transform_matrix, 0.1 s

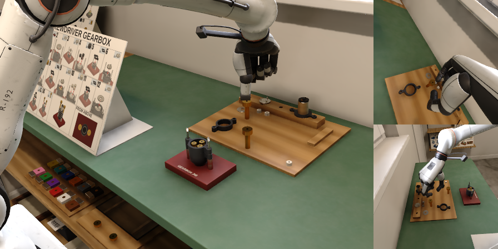R 750 -16 98, -2 1 -100, 82 58 -1, 16, tips 24 39 154, 25 92 156, 9 62 103, -14 57 92, -30 56 83. Base. Camera -20 -633 566, 58 65 -49, 71 -70 -8
matrix: -0.576 0.817 -0.016 0.750 0.817 0.577 0.011 -0.016 0.018 -0.007 -1.000 0.098; gripper: 0.016; thumb: 0.024 0.039 0.154; index: 0.025 0.092 0.156; middle: 0.009 0.062 0.103; ring: -0.014 0.057 0.092; little: -0.030 0.056 0.083
base: 0.000 0.000 0.000

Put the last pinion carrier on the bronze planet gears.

matrix: -0.582 0.813 0.002 0.800 0.813 0.582 0.007 -0.007 0.005 0.006 -1.000 0.092; thumb: 0.024 0.039 0.155; index: 0.025 0.094 0.157; middle: 0.009 0.062 0.105; ring: -0.014 0.057 0.093; little: -0.030 0.056 0.084
